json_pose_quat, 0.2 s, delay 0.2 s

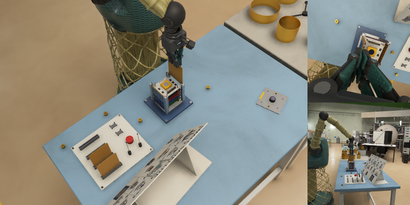R 611 -144 1126, -1 2 -100, 17 -99 -2, 2. Base. Camera 1339 -562 2056, -53 22 -82, 49 87 -8
{"arm": {"position": [0.611, -0.144, 1.126], "rotation": [0.008, -0.996, -0.086, 0.003], "gripper": 0.002}, "base": [0.000, 0.000, 0.000]}

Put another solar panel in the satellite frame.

{"arm": {"position": [0.611, -0.144, 1.112], "rotation": [0.008, -0.996, -0.086, 0.002], "gripper": 0.000}}
